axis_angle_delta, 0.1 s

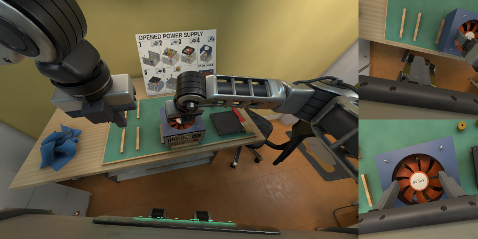R 408 10 108, 38 10 -92, 24 -97 -1, 83. L 289 154 227, 16 4 -99, 24 -97 0, 0. Base. Head 3 51. Camera 116 3 461, 62 3 -78, 5 -100 0

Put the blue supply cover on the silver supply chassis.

right position: 0.0 0.0 -0.5; gripper: 8.6
left position: 0.0 0.0 0.0; gripper: 0.0
head: -0.1 0.0
